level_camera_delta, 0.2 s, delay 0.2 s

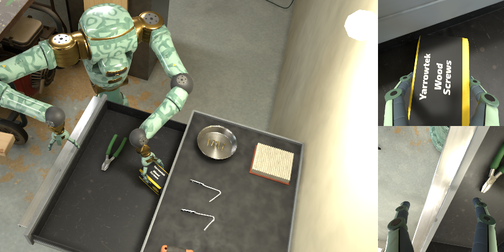R -308 1228 762, 4 100 -5, 99 -3 13, 83, tips 0 -49 97, 0 49 97. L 23 1291 709, 38 87 -33, -67 1 -75, 65, tips 0 39 97, 0 -38 97. Camera 2196, 9 80 59, 99 -12 0

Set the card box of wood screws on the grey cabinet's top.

R497494501496466498500t500500500i500500500 L464473511500497500485t500475498i500538492
